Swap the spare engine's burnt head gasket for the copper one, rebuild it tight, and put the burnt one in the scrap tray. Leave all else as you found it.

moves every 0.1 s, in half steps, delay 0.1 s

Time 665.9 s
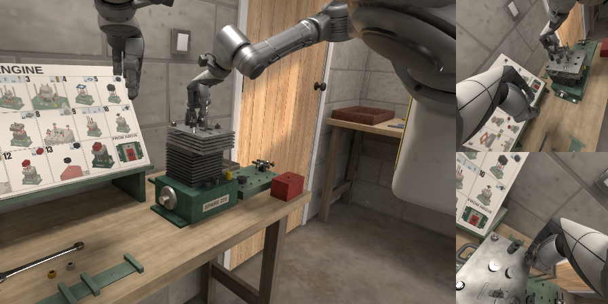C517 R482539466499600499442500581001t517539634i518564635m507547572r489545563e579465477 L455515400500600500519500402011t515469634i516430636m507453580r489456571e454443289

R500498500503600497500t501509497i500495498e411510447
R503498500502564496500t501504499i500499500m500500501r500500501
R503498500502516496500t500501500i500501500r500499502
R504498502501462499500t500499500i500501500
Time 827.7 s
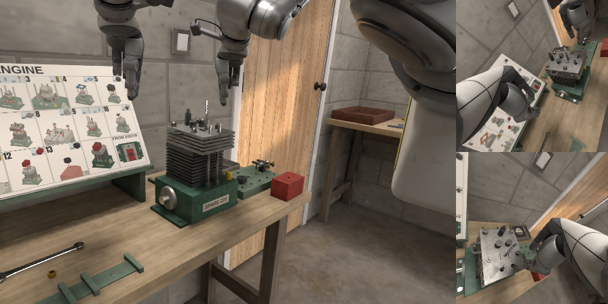C517 R500519442499600508494492599014t515529634i517572636m507547580r489544571e570438461 L455515400500600500519500402014t515469634i516426636m507453580r489457571e456437290

R521498525497464497500
R522498526496464498500
R523498528497464500500
R525498529497464500500
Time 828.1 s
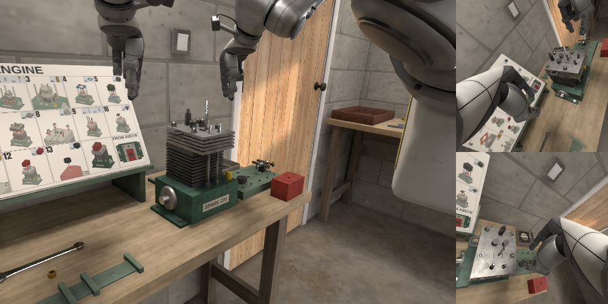C517 R504518447500600506469494595014t515529634i517572636m507547580r489544571e582437467 L455515400500600500519500402014t515469634i516426636m507453580r489457571e456437290

R525498529497464500500
R523498528497464500500
R523498528497464500500e569512523
R523498528497464500500
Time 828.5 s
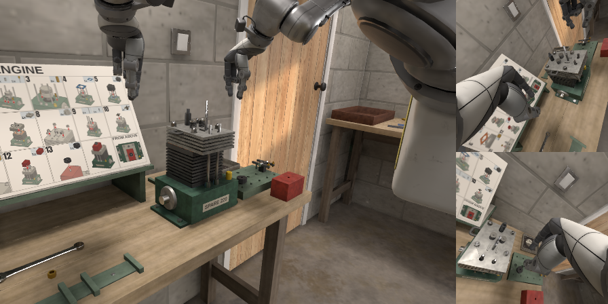C517 R508517453499600504445496583014t515529634i517572636m507547580r489544571e596440475 L455515400500600500519500402014t515469634i516426636m507453580r489457571e456437290

R523496528497464500500
R523498528497464500500
R523498528497464500500
R522498526497466500500
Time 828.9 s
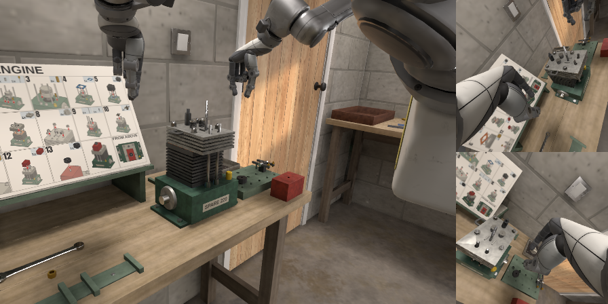C517 R513517459499600502424498565014t515529634i517572636m507547580r489544571e611443478 L455515400500600500519500402014t515469634i516426636m507453580r489457571e456437290

R521496525499468499500
R518498522499472499500
R514498515497478500500
R508498509497488500500
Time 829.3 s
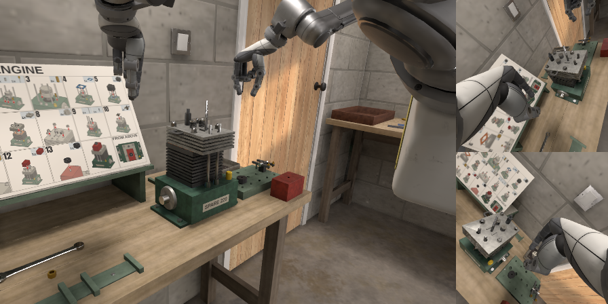C517 R517517464500600501411499546014t515529634i517572636m507547580r489544571e623445480 L455515400500600500519500402014t515469634i516426636m507453580r489457571e456437290

hold
hold
hold
hold
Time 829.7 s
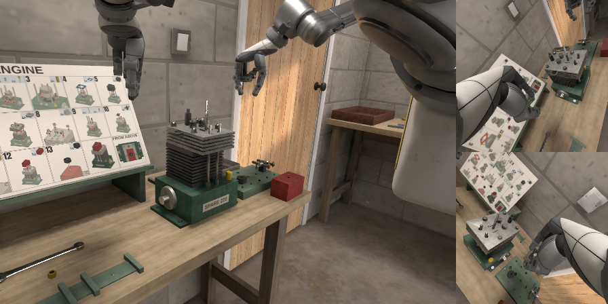C517 R517517465500600500409500541014t515529634i517572636m507547580r489544571e625445480 L455515400500600500519500402014t515469634i516426636m507453580r489457571e456437290

hold
R502500496
hold
hold
R501498499
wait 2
Rt499496501i500506501m499500504
Rt497484503i500519502m499504522
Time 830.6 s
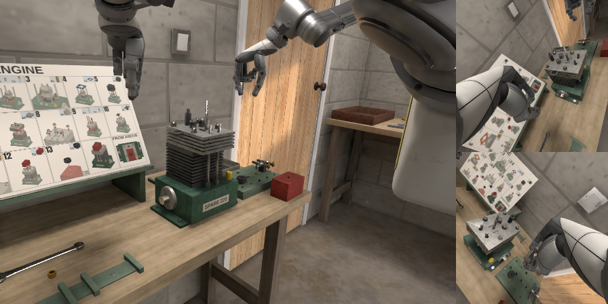C517 R517517465500600500409500541014t515529634i516572636m507547580r489544571e625445480 L455515400500600500519500402014t515469634i516426636m507453580r489457571e456437290

Rt495471501i503530501m498526545
Rt495468498i505530498m499551547
Rt497478496i507520496m501558527
Ri506509498m502534507
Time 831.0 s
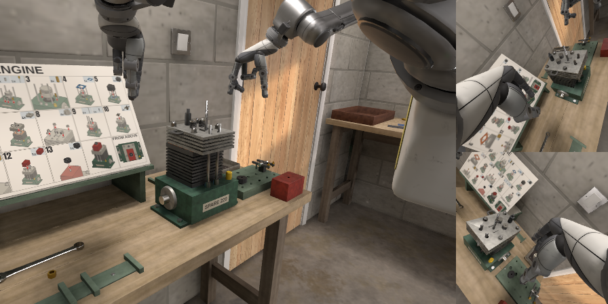C517 R517517465500600500409500541083t510496635i520607636m505585633r489544571e625445480 L455515400500600500519500402014t515469634i516426636m507453580r489457571e456437290

Ri504504499m502517500
hold
Rt500499500m500504500
R503500500500498500500t501505501i500499500m500498500
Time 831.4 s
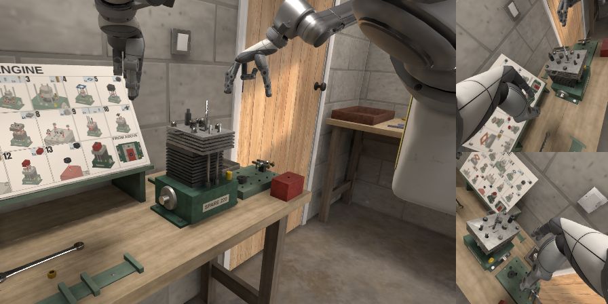C517 R517517465500600500409500541104t509490633i526612635m507612636r489544571e625445480 L455515400500600500519500402014t515469634i516426636m507453580r489457571e456437290

R507508507500492500500t501509501i500495501m500494500
R511518517500484500500t502511501i500492500m500491500e513508502
R518530530500474500500t502510500i500491500m500490500e521512502
R523538536501468501500t502510500i500491500m500490500
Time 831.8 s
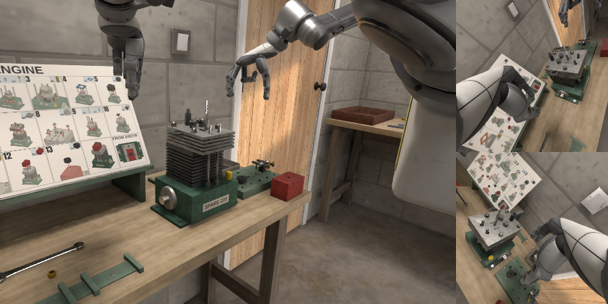C517 R518520468500600500406500533087t510501634i525604636m507604635r489544571e627446480 L455515400500600500519500402014t515469634i516426636m507453580r489457571e456438290

R524542540501466501500t501504500i500491500m500490500
R524544540500466500500t501505500i500491500m500495500
R523544542500464500500i500497500m500495500
R524544540500464500500t500499500i500501500m500499500
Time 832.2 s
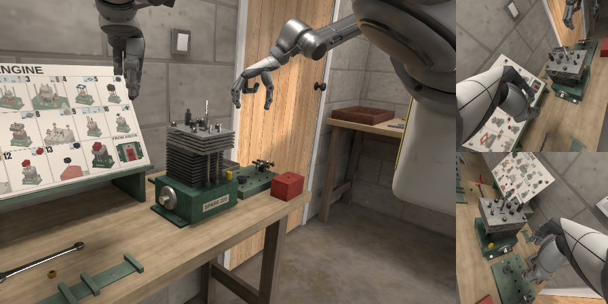C517 R523530476500600500400500508068t512509634i525593636m507594636r489544571e632449480 L455515401500600500519500402014t515469634i516426636m507453580r489457571e456438290

R524542540500464500500t500503500i500498500m500497500r500500499
R523542542500464500500t500501500i500499500r500500501
R522542540501464499500t500501500i500501500m500499500r500500501
R522540537501464499500t500505500i500498500m500497500r500500499
